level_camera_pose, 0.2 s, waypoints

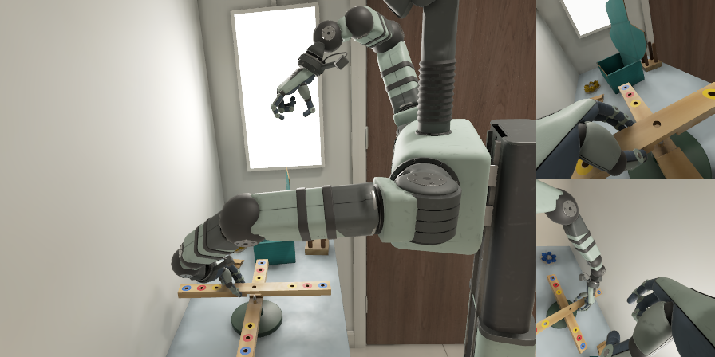R 45 188 917, 0 100 0, -97 0 -23, 29, tips 13 11 91, 14 68 92, 5 37 62, -8 34 55. L -129 618 876, 50 87 -1, -1 0 -100, 30, tips 12 -17 104, 20 -59 106, 5 -60 105, -9 -36 47. Base. Camera 720, -3 34 94, 100 8 0
R511547479500600500403500477029t500500500i500500500m500500500r500500500 L468654469550587499499500400030t500500500i500500500m500500500r500500500 B500500500

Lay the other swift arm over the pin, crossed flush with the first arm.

Rr500500499 L467656469552585496494499400015t504468488i498519494m499514495r500501501
